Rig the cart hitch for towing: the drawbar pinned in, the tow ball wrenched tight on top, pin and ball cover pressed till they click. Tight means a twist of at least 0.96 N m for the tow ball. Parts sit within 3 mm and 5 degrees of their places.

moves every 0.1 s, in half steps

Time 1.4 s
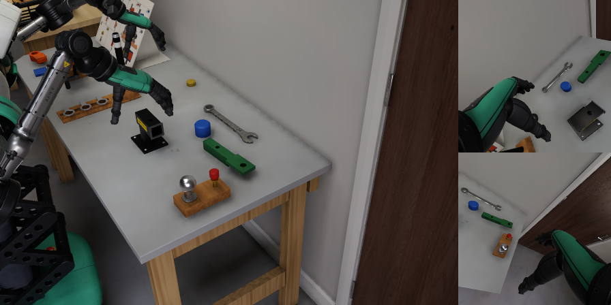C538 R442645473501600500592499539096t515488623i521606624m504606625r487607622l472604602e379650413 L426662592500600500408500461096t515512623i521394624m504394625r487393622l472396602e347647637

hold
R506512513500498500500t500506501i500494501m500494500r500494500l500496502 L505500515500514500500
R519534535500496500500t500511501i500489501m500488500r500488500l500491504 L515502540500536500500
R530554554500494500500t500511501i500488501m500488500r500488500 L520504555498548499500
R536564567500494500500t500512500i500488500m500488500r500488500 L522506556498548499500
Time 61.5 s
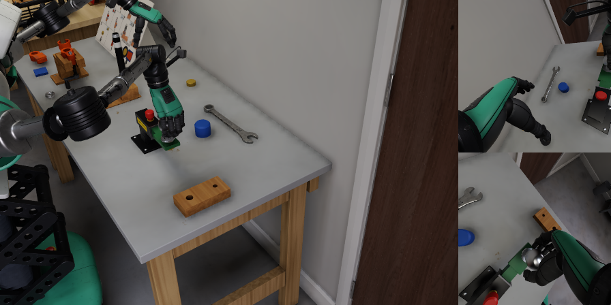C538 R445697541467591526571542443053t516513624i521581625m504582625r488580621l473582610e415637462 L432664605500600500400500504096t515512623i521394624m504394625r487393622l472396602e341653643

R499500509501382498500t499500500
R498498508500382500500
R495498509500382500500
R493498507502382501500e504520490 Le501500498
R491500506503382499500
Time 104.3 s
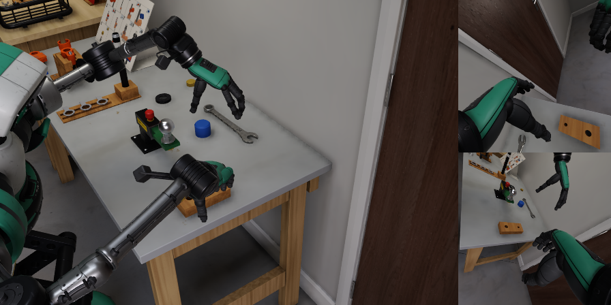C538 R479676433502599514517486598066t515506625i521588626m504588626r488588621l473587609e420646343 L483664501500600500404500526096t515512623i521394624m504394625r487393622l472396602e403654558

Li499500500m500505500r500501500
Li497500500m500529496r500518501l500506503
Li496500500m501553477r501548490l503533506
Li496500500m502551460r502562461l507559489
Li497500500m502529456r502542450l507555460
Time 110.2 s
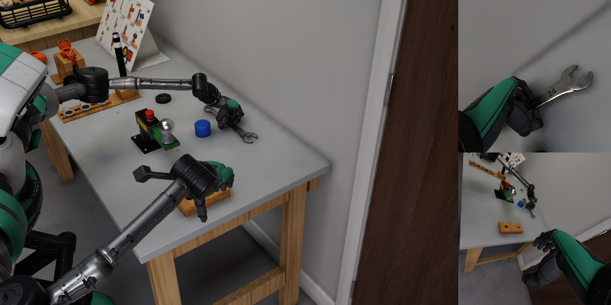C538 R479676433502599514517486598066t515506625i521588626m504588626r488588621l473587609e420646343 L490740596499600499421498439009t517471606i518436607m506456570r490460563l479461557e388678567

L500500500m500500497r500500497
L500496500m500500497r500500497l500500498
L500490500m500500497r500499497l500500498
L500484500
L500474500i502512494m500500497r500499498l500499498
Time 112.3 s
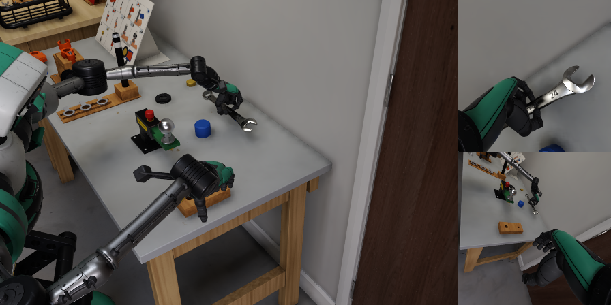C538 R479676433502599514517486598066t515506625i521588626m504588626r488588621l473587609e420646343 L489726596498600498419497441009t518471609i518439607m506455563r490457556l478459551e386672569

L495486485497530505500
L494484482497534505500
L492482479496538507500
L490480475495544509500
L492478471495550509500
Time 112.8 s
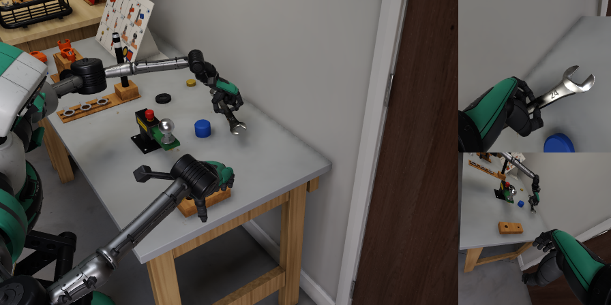C538 R479676433502599514517486598066t515506625i521588626m504588626r488588621l473587609e420646343 L487722591491600497405490471009t518471609i518439607m506455563r490457556l478458551e386672570

L492478471496552510500
L491480469498552511500t501485490i501510497
L489480468500554512500
L489478468500554512500
L490478470500552512500
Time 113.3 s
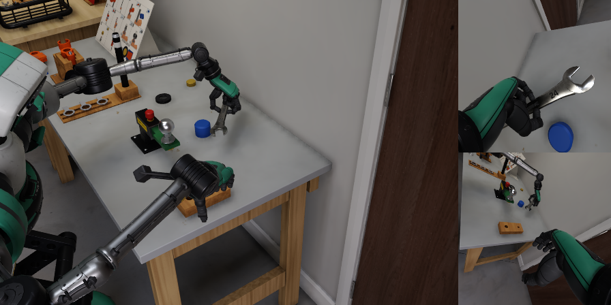C538 R479676433502599514517486598066t515506625i521588626m504588626r488588621l473587609e420646343 L485717583480598502404480518009t517471608i518438608m506455563r490457556l478458551e391671567

L491478469502552513500
L489480468503554511500
L488480467504552509500e524482484
L487480468505550510500
L487480468506544509500
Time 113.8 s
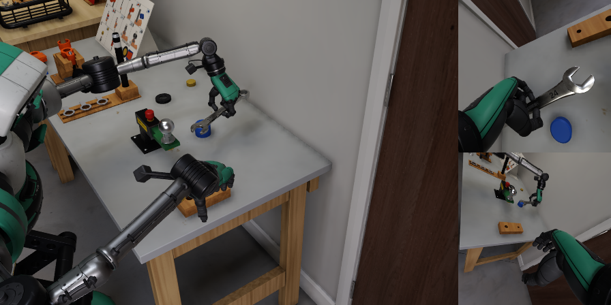C538 R479676433502599514517486598066t515506625i521588626m504588626r488588621l473587609e420646343 L482713575475595516425470559009t517471608i518438608m506455563r490457556l478458551e398667562

L486484470505538508500
L485488474503530507500
L488490478502524504500
L489492484501516503500
L490492487501510503500
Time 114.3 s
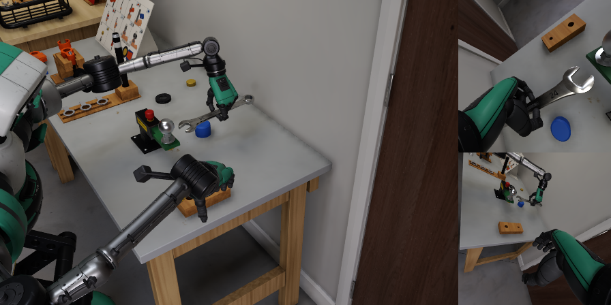C538 R479676433502599514517486598066t515506625i521588626m504588626r488588621l473587609e420646343 L479710570476594526444465575009t517471608i518438608m506455563r490457556l478458551e399666562

L492494490
L495496492
L498498496500500500500
hold
hold
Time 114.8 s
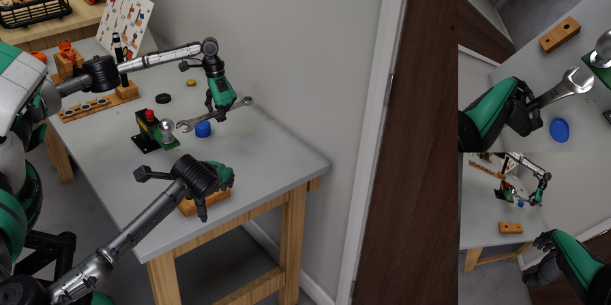C538 R479676433502599514517486598066t515506625i521588626m504588626r488588621l473587609e420646343 L478710568476593526446464576009t517471608i518438608m506455563r490457556l478458551e398667563

hold
hold
L495498497493500496500
L493500496488498493500
L490500496486498492500
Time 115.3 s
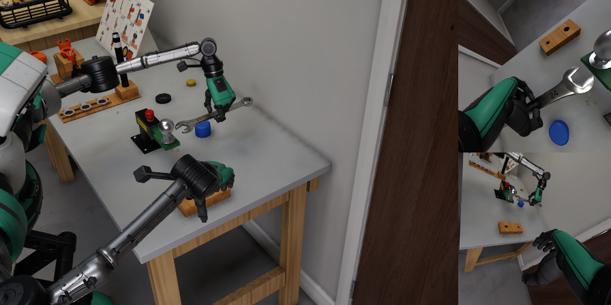C538 R479676433502599514517486598066t515506625i521588626m504588626r488588621l473587609e420646343 L477710568478595522445469577009t517471608i518438608m506455563r490457556l478458551e396668564

L490500496485498493500
L489500495489498495500
L489498491493498496500
L491496492
L493496493498500499500
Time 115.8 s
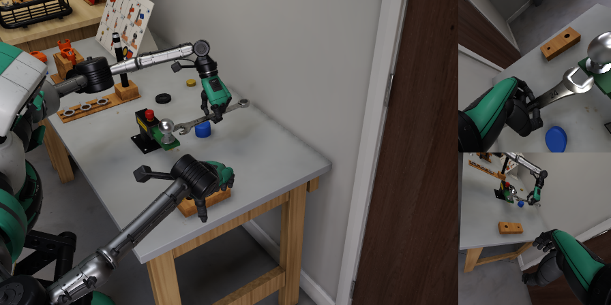C538 R479676433502599514517486598066t515506625i521588626m504588626r488588621l473587609e420646343 L475711566482597515442478579009t517471608i518438608m506455563r490457556l478458551e391670567

hold
hold
hold
hold
hold
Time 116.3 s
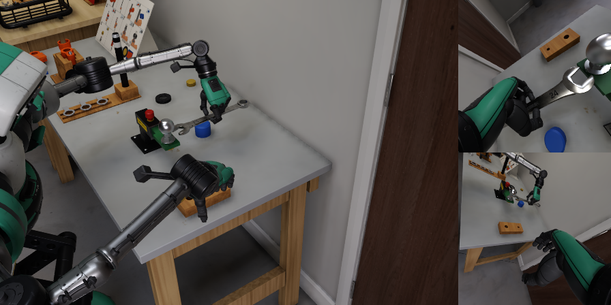C538 R479676433502599514517486598066t515506625i521588626m504588626r488588621l473587609e420646343 L474711565482597514443478579009t517471608i518438608m506455563r490457556l478458551e391670567

L495496492499500497500
L490494487
L486494484501500498500
L486494484501500498500
L488496485
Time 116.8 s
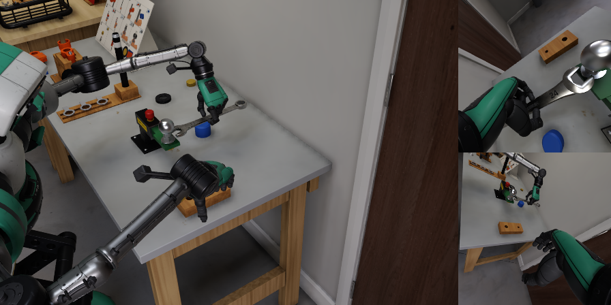C538 R479676433502599514517486598066t515506625i521588626m504588626r488588621l473587609e420646343 L472710562484598515442479579009t517471608i518438608m506455563r490457556l478458551e387670569

L488496488
L490496489
L490496489500502500500
L490498487500504500500
L486498484
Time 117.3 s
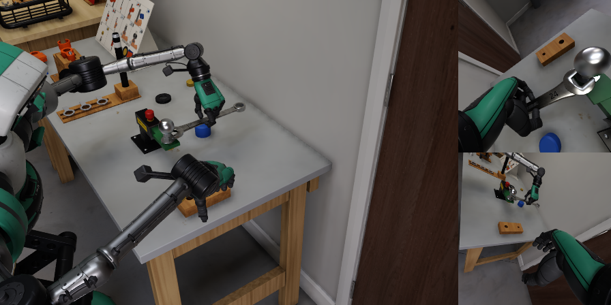C538 R480676433502599514517486598066t515506625i521588626m504588626r488588621l473587609e420646343 L470711560484598515444479580009t516471608i518437609m506455563r490457556l478458551e385670571

L487494487498502499500e489494507
L488496488e489492507
L491496492500502500500
L494496494500502500500
hold
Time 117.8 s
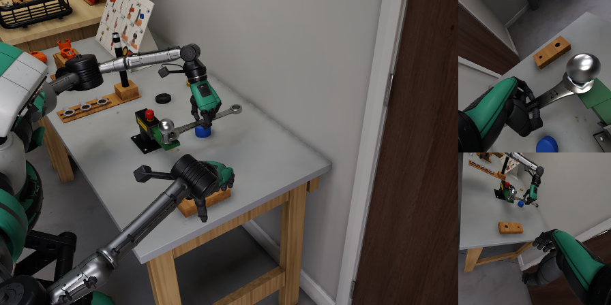C538 R479676433502599514517486598066t515506625i521588626m504588626r488588621l473587609e420646343 L467710557485598515445479581009t517471608i518437609m506455563r490457556l478458551e382670572

hold
hold
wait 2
L500498496500504500500
L504498490500510500500
L505496489500512500500
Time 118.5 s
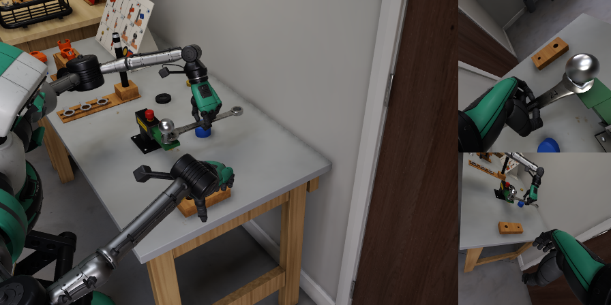C538 R479676433502599514517486598066t515506625i521588626m504588626r488588621l473587609e420646343 L468711556485598515448479583009t517471608i518437609m506455563r490457556l478458551e383670571

L505496489500512500500
L506494487500512500500
L507494485500512500500
L507494485501512498500
L507496485501512498500
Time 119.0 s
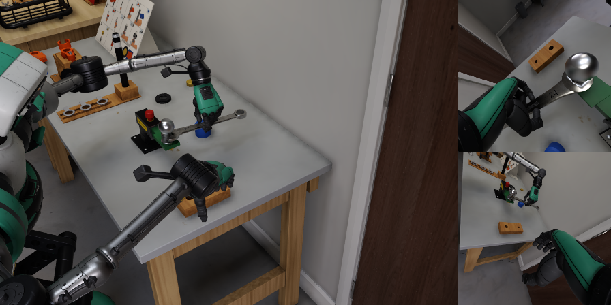C538 R479676433502599514517486598066t515506625i521588626m504588626r488588621l473587609e420646343 L469711554487598517457479588010t518471608i518437609m506455563r490457556l478458551e386670570

L505494484498512499500
L505494484498510499500
L504494486500508500500
hold
L501494491500504500500
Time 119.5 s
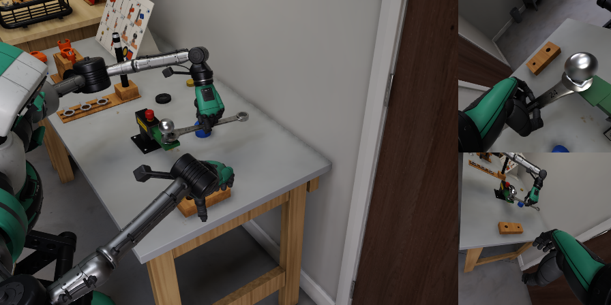C538 R479676433502599514517486598066t515506625i521588626m504588626r488588621l473587609e420646343 L470711553488598518463479591010t518471608i518438609m506455563r490457556l478458551e389670569

hold
L502494492
hold
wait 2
L500494496501496498500
L498494499501492498500
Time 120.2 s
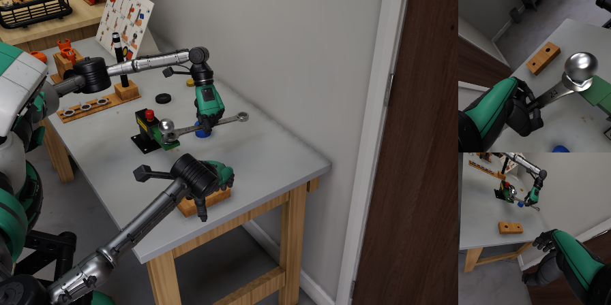C538 R479676433502599514517486598066t515506625i521588626m504588626r488588621l473587609e420646343 L470711553488598518463479590010t518471608i518438609m506455563r490457556l478458551e389670568

L497494501500492500500
L497494501498494499500
L499496502
hold
hold
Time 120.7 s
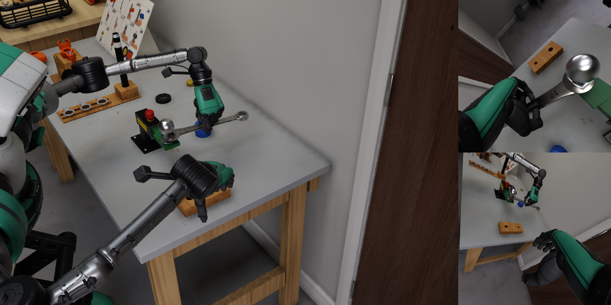C538 R479676433502599514517486598066t515506625i521588626m504588626r488588621l473587609e420646343 L470710553487598517459480589009t517471608i518437609m506455563r490457556l478458551e387670569

hold
hold
L503496502
L507496507
L513496510
L514498511
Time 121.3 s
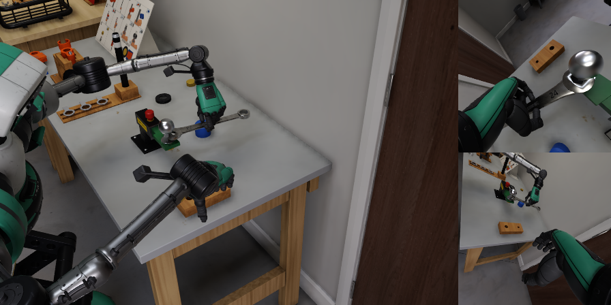C538 R479676433502599514517486598066t515506625i521588626m504588626r488588621l473587609e420646343 L472710555487598517459480589009t517471608i518437609m506455563r490457556l478458551e389670568

L516498512
L518498516
L521496515
L519496514
L514496511
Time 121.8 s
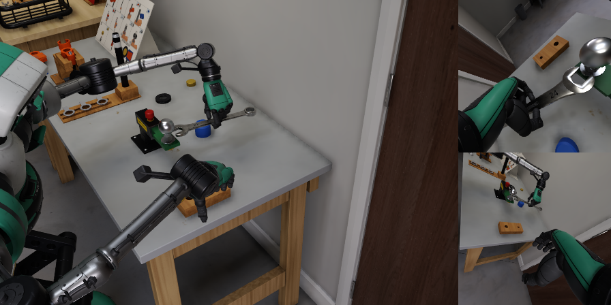C538 R479676433502599514517486598066t515506625i521588626m504588626r488588621l473587609e420646343 L477710559487598516459480589009t517471608i518437609m506455563r490457556l478458551e394670565

L509498508
hold
hold
hold
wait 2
L506498509500496500500
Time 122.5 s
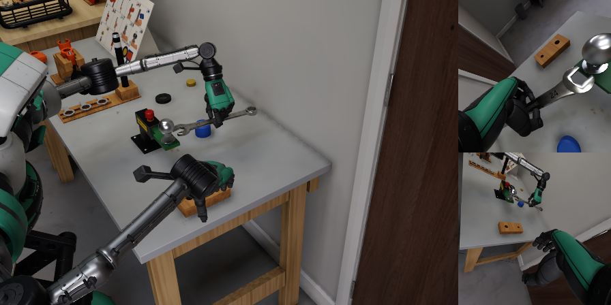C538 R479676433502599514517486598066t515506625i521588626m504588626r488588621l473587609e420646343 L478710559487598517459480589009t517471608i518437609m506455563r490457556l478458551e396669564

L515500518500490500500
L519504523498480499500
L517508529499472497500
L514514534498462496500
L512516538498452496500
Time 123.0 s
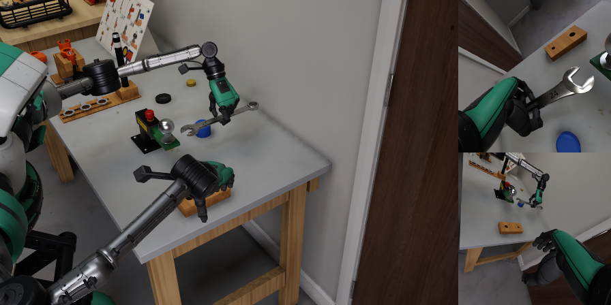C538 R479676433502599514517486598066t515506625i521588626m504588626r488588621l473587609e420646343 L482713566486598513441481579009t517471608i518437609m506455563r490457556l478458551e397670563

L511520540499446494500
L509520539499444494500e466504521
L508522540497444493500
L508520540498444492500
L508522537500442493500
